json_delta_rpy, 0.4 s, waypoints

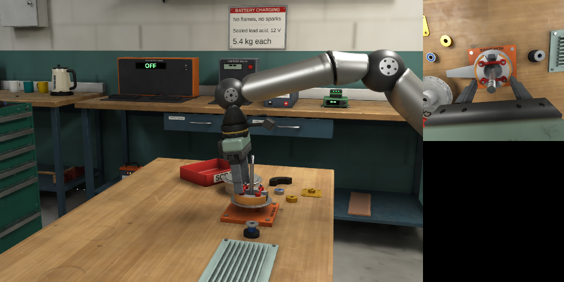R 624 72 78, -14 0 -99, 0 100 0, 74. Camera 418 1104 406, 26 -94 -21, -96 -27 0

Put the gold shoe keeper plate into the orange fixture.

{"arm": {"position": {"x": -11.7, "y": -15.1, "z": 91.8}, "rotation": {"roll": -0.1, "pitch": -1.2, "yaw": 0.0}}}
